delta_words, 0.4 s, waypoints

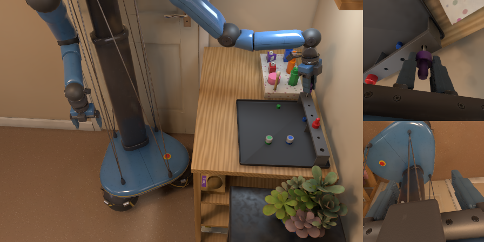R -474 1014 967, -4 99 13, -100 -3 -6, 94. L 508 881 1012, 16 97 -20, 79 0 62, 27. Base. Camera 1821, -3 72 69, 100 5 0

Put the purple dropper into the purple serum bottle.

R right 0 L left 10 up 70 away 37 ccw 11 close 9 B500500500
